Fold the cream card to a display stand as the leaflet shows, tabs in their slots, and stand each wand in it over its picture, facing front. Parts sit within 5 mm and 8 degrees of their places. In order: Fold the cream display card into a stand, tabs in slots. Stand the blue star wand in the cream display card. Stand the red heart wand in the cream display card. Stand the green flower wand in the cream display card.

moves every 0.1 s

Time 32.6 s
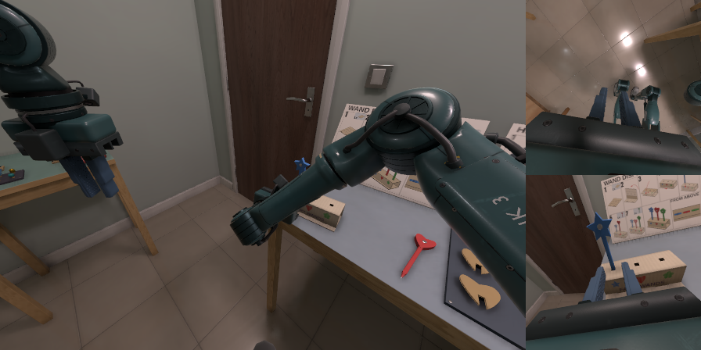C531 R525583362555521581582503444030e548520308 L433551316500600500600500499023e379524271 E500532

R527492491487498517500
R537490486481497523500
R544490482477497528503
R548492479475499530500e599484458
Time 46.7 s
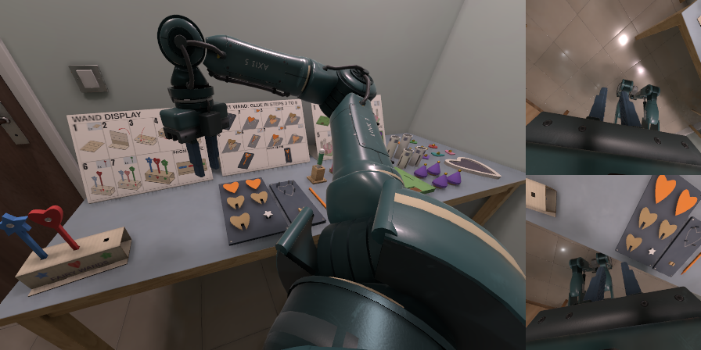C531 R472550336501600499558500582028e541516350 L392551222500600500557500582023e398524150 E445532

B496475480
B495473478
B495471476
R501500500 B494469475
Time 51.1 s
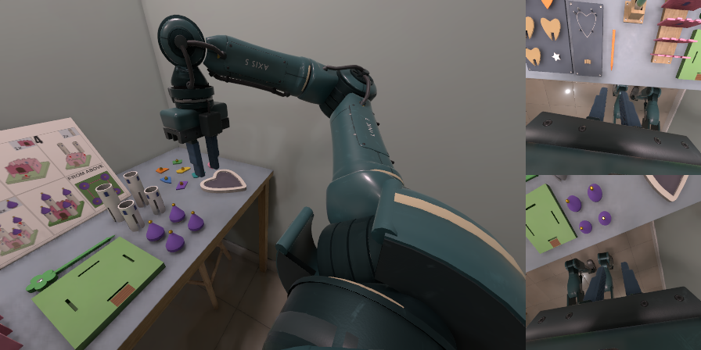C531 R472550336501600499558500582028e543516351 L392551222500600500557500582023e398524152 E445532

hold
hold
hold
E505501
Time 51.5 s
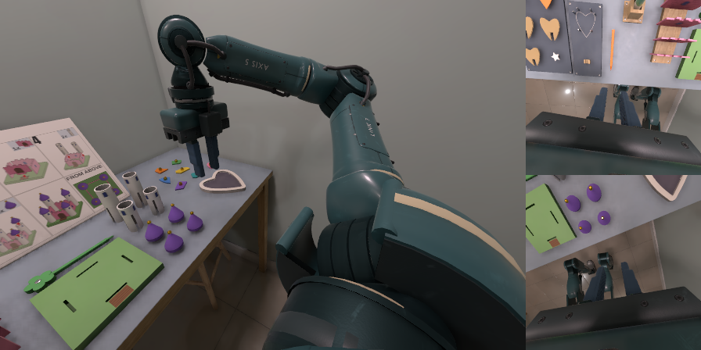C531 R472550336501600499558500582028e543516351 L392551222500600500557500582023e398524152 E445532

E525505
E557511
E591518
E617524
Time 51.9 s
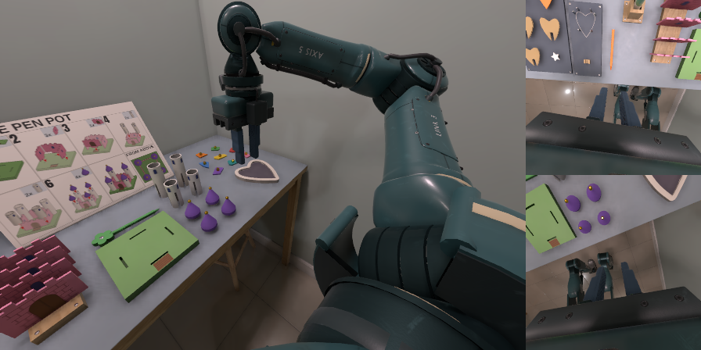C534 R500549340500600499577500564028e572515337 L393550250500600500576500565023e381523181 E460535

E630526
E627526
E608522
E575515
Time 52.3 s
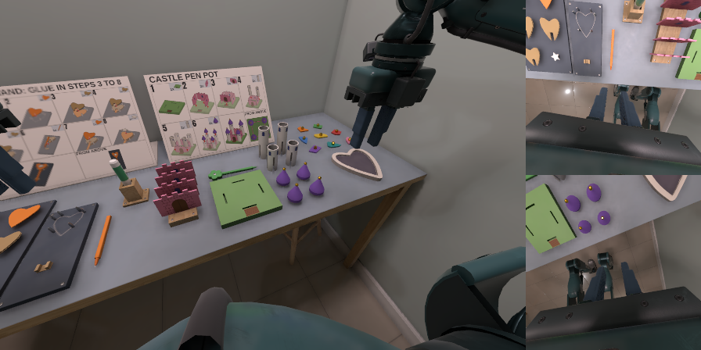C540 R555547327500600499598500518028e616513288 L418548302500600500598500518023e373521248 E489541

hold
hold
hold
hold
hold
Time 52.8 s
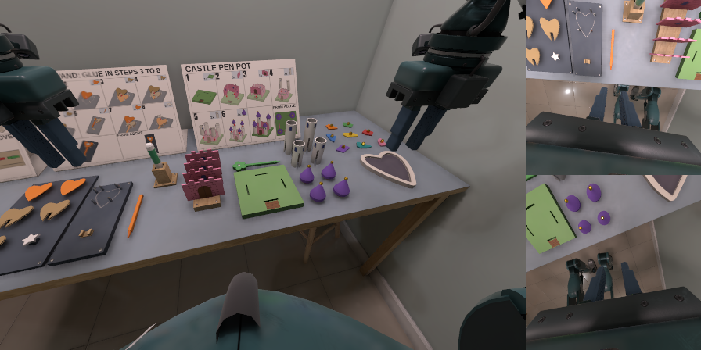C541 R564547322500600499600500508028e621512277 L425548310500600500600500509023e375521261 E495542

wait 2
L503499503500498499500
L508499507500494498500
L517499516500487497500
L526500525500481495503
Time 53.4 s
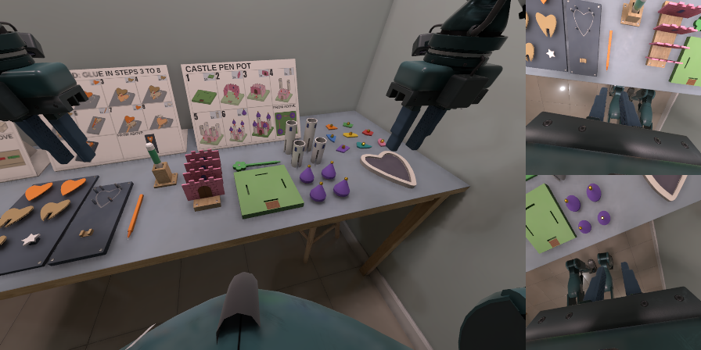C541 R564547322500600499600500508028e621512277 L428547314503600500598497519023e377520264 E495542

L537503535500473492500
L546507542499466490500
L551513547498463489500e529493536
L553518550497462488504e532496536
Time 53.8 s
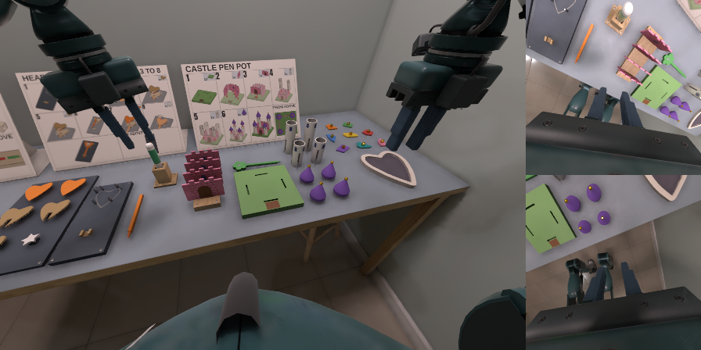C541 R564547322500600499600500508028e621512277 L447550331515599502578487561026e387517278 E495542

L553522550496463488500e534502536
L552526549494464488500e536507535
L550531548493466488500
L548535546493467489504
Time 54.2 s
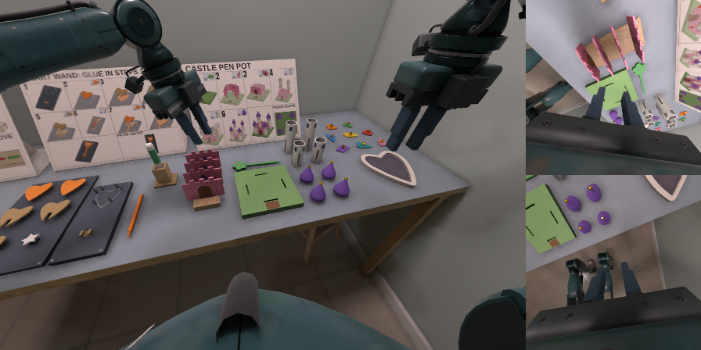C541 R564547322500600499600500508028e621512277 L467559349527596504539485591030e403519294 E495542

L545538543493470489500
L542540540493473490500
L535540534493477492500
L528537528495482493500
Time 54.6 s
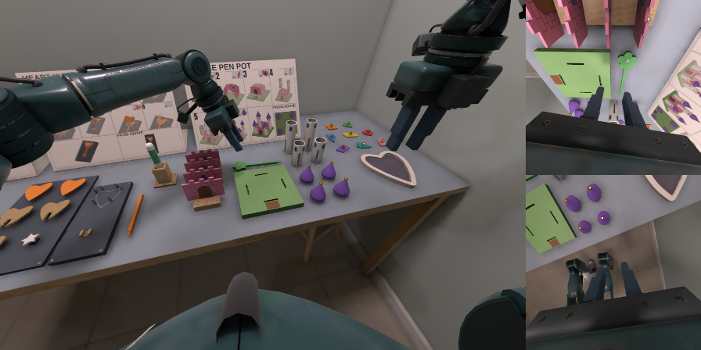C541 R564547322500600499600500508028e621512277 L487578368539592507492496600034e420529304 E495542

L520530520497488495500e523517509
L514524514498493497503e518512505
L508515508
L503509504500499500500
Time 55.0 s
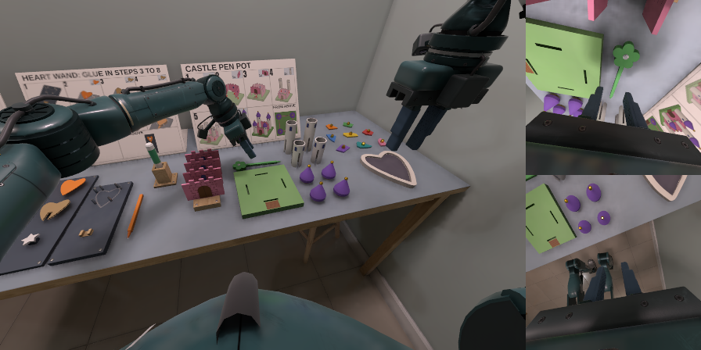C541 R564547322500600499600500508028e621512277 L494589375543590508480500598037e428535307 E495542

L501503502501499500500
hold
hold
hold
hold
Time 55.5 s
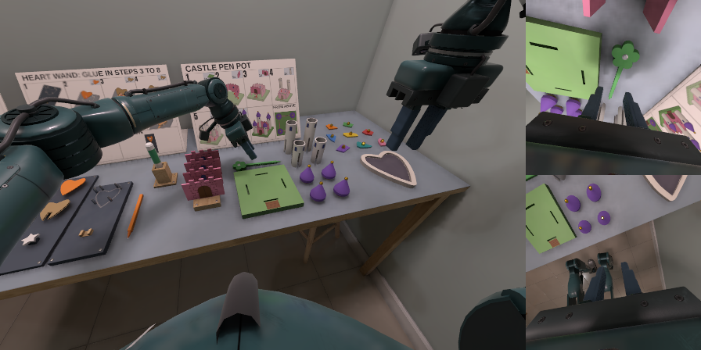C541 R564547322500600499600500508028e621512277 L494589375543590509479500598037e429536307 E495542

hold
L499499501
hold
hold
hold
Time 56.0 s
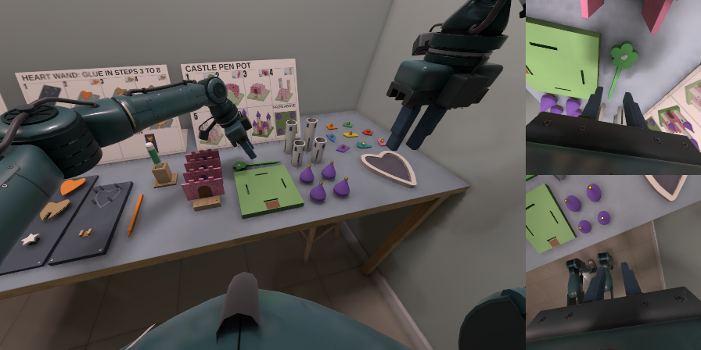C541 R564547322500600499600500508028e621512277 L494589375543590509479500598037e429536307 E495542

L503506501500500500497
L506512503500500500493
L509520504499500500500
L510524504499501499496
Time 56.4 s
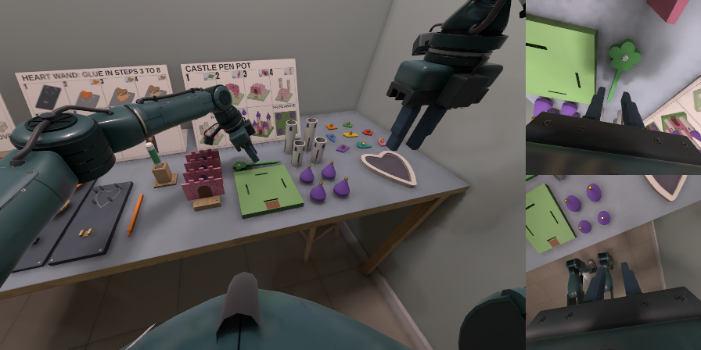C541 R564547322500600499600500508028e621512277 L497595377543590508480501598026e432539308 E495542

L508523503
L504519502
L501513501
L500507500
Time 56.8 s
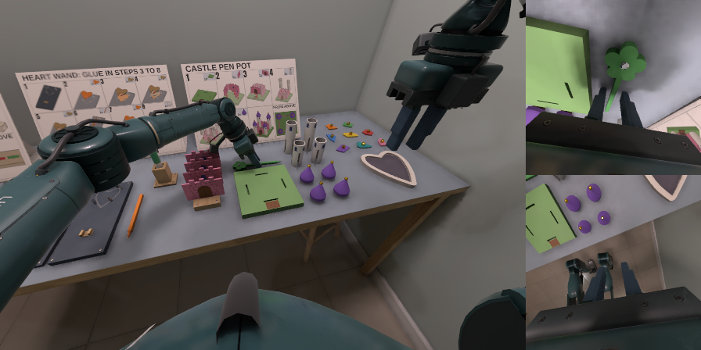C541 R564547322500600499600500508028e621512277 L498602377544590508480500598026e436544309 E495542

L500505500
hold
L500505500500500501475
hold
hold
